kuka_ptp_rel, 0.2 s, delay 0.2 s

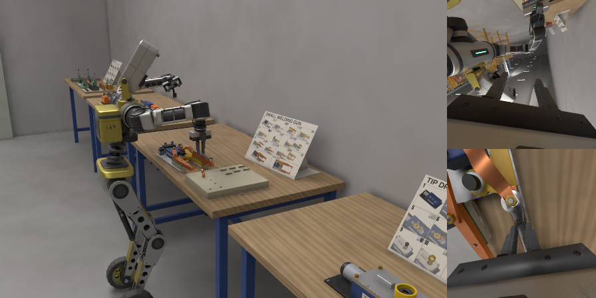R joints 104 33 -111 110 -84 73 -21, 399 -107 936, 0 -1 -100, 100 9 0, 18. L joints 125 77 -114 100 4 80 74, 354 216 1244, -20 -98 -6, 88 -21 43, 56. Torso joints 417. Base. Camera -375 -2223 1664, 38 88 -30, 92 -39 0

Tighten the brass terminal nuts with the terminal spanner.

R: PTP_REL {A1 0.19, A2 0.34, A3 -0.12, A4 1.29, A5 -0.13, A6 -0.15, A7 6.81}
R: GRIP(0.4)
